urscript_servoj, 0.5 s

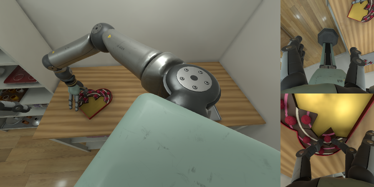R joints 92 23 -117 64 -67 13 31, 637 -224 842, -1 0 -100, -21 98 0, 22, tips 0 -20 145, 23 99 133, 0 19 147, -23 98 133. L joints 147 19 -108 111 -72 50 -88, 408 49 1225, 0 0 -100, 0 -100 0, 126, tips 0 76 145, 23 -74 147, 0 -74 147, -23 -74 147. Torso joints 748. Base. Head -60 54. Camera 92 -64 1464, 29 -50 -81, -87 -50 0
servoj([1.5975, 0.4047, -2.0474, 1.1244, -1.1619, 0.2223, 0.5497]) # right
rq_move(211) # right
set_thumb([0.000, -0.020, 0.145]) # right
set_index([0.023, 0.099, 0.133]) # right
set_middle([0.000, 0.019, 0.147]) # right
set_ring([-0.023, 0.098, 0.133]) # right
servoj([2.5617, 0.3289, -1.8818, 1.9348, -1.2550, 0.8811, -1.5412]) # left
rq_move(0) # left
set_thumb([0.000, 0.076, 0.145]) # left
set_index([0.023, -0.074, 0.147]) # left
set_middle([0.000, -0.074, 0.147]) # left
set_ring([-0.023, -0.074, 0.147]) # left
set_torso([0.748])
set_base([0.000, 0.000, 0.0000])
set_head([-1.0497, 0.9493])

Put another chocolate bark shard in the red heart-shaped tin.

servoj([1.6925, 0.7030, -2.0084, 1.5118, -1.2249, 0.1171, 0.6083]) # right
rq_move(197) # right
set_thumb([0.000, -0.024, 0.145]) # right
set_index([0.023, 0.103, 0.129]) # right
set_middle([0.000, 0.022, 0.147]) # right
set_ring([-0.023, 0.103, 0.129]) # right
set_base([0.000, 0.000, -0.0001])
set_head([-1.0473, 0.9494])
